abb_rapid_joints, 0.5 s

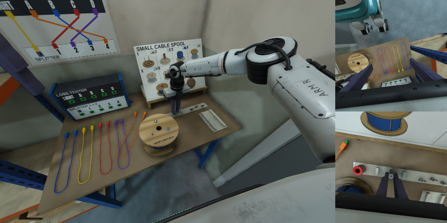R joints 99 20 -126 61 -65 66 26, 588 -196 35, 0 0 -100, 12 -99 0, 17. L joints 153 41 -120 95 -45 102 -133, 380 231 404, 0 0 -100, 0 100 0, 128. Torso joints 368. Base. Camera 148 -22 518, 67 -19 -72, -28 -96 0
T_ROB_R: MoveAbsJ [99.0,20.2,-126.0,61.5,-65.1,66.1,26.4], vmax, fine, tool0;
T_ROB_R: g_MoveTo 17.3;
T_ROB_L: MoveAbsJ [152.7,41.3,-119.8,95.5,-44.9,102.4,-133.2], vmax, fine, tool0;
T_ROB_L: g_MoveTo 128.0;
Set_torso [368.0];
Set_base [0.0,0.0,0.0];

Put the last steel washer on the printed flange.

T_ROB_R: MoveAbsJ [110.4,22.2,-123.7,75.2,-63.8,71.6,36.3], vmax, fine, tool0;
T_ROB_R: g_MoveTo 13.3;
Set_base [-0.2,0.0,0.0];
